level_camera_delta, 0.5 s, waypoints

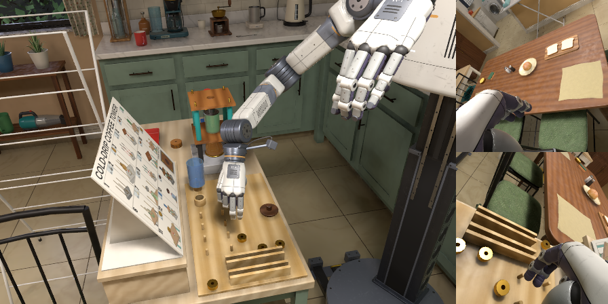R -4 663 768, -3 100 1, -13 0 -99, 37, tips 15 21 124, 23 73 125, 6 73 125, -10 40 66, -21 39 59. L 192 210 486, 0 100 0, 76 0 65, 96, tips 15 12 123, 21 -106 124, 4 -106 125, -13 -107 122, -28 -104 102. Base. Camera 773, -3 52 85, 100 5 0

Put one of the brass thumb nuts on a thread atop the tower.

R508558474499485496501t500500500i500500500m500500500r500500500l500500500 L500500500500500500500 B500500500
